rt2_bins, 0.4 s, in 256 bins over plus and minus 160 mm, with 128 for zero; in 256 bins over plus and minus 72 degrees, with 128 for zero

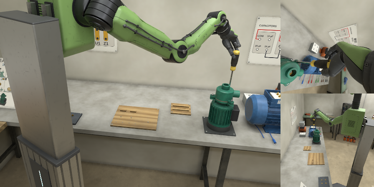R 695 -443 385, 0 -55 -83, 99 11 -7, 41, tips 15 19 124, 24 74 125, 6 75 125, -10 40 66. Base. Camera -530 -760 767, 72 52 -46, 60 -80 2

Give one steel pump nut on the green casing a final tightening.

0 128 128 128 128 128 129 160 128 131 128 127 125 128 128 125 128 128 128 128 128 128 128
